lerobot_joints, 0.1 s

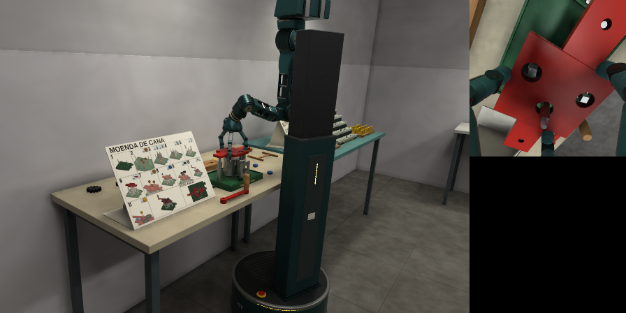R joints -94 -8 117 -39 -96 -114, 130 269 154, 1 0 -100, -95 -33 -1, 113, tips 0 -57 153, 60 35 153, -59 34 153. Torso joints 839. Base. Camera -1232 1175 576, 80 -54 -27, -55 -83 4
{"j1.pos": -94.4, "j2.pos": -7.9, "j3.pos": 117.4, "j4.pos": -39.0, "j5.pos": -95.8, "j6.pos": -113.6, "grip.pos": 77, "thumb_x.pos": 0.0, "thumb_y.pos": -56.8, "thumb_z.pos": 153.4, "index_x.pos": 60.4, "index_y.pos": 34.9, "index_z.pos": 153.0, "middle_x.pos": -59.3, "middle_y.pos": 34.2, "middle_z.pos": 152.7, "t1.pos": 838.5, "forward.pos": 0.0, "left.pos": 0.0, "turn_left.pos": 0.0}

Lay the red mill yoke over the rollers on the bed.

{"j1.pos": -94.4, "j2.pos": -8.2, "j3.pos": 116.5, "j4.pos": -38.9, "j5.pos": -94.9, "j6.pos": -112.8, "grip.pos": 67, "thumb_x.pos": 0.0, "thumb_y.pos": -28.5, "thumb_z.pos": 149.0, "index_x.pos": 11.4, "index_y.pos": 7.9, "index_z.pos": 145.9, "middle_x.pos": -10.3, "middle_y.pos": 7.2, "middle_z.pos": 144.5, "t1.pos": 839.0, "forward.pos": 0.0, "left.pos": 0.0, "turn_left.pos": 0.0}
